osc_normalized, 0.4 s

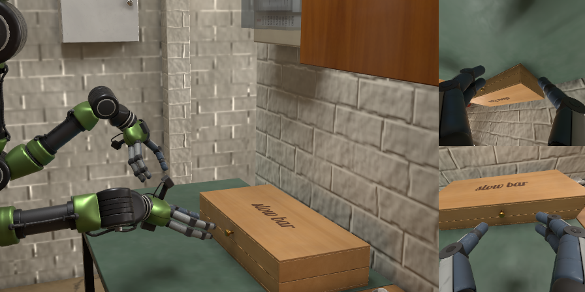R 492 -181 114, 92 1 -38, 1 -100 0, 80, tips 0 -49 146, 12 47 146, -12 48 147. L 471 153 157, 35 -35 -87, 70 71 -1, 89, tips 0 54 145, 12 -52 147, -12 -53 147. Base. Camera 91 -1365 586, 35 91 -23, 94 -35 0

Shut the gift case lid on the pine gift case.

[-0.059, -0.152, 0.155, -0.006, 0.230, 0.010, -0.27, 0.000, 0.000, 0.000, 0.000, 0.000, 0.000, 0.000, 0.000, 0.000, 0.000, 0.000, 0.000, 0.000, 0.000, 0.000, -0.43, 0.000, 0.000, 0.000, 0.000, 0.000, 0.000, 0.000, 0.000, 0.000, 0.000, 0.000, 0.000]
